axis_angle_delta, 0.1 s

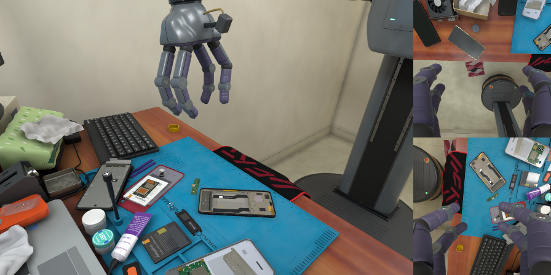R 801 -135 179, -4 18 -98, 99 16 -1, 73, tips 22 -52 176, 22 41 176, -22 41 176, -22 -41 176. L 691 297 245, 0 0 -100, 0 -100 0, 151, tips 22 88 176, 22 -88 176, -22 -88 176, -22 88 176. Camera 1118 261 382, -57 -66 -49, -77 64 3

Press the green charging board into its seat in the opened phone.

right position: 2.3 2.5 -3.9; rotation: 0.13 -0.03 -0.99 20.7; gripper: 5.3; thumb: 0.0 1.2 0.0; index: 0.0 -1.2 0.0; middle: 0.0 -1.2 0.0; ring: 0.0 1.2 0.0
left position: 0.0 0.0 0.0
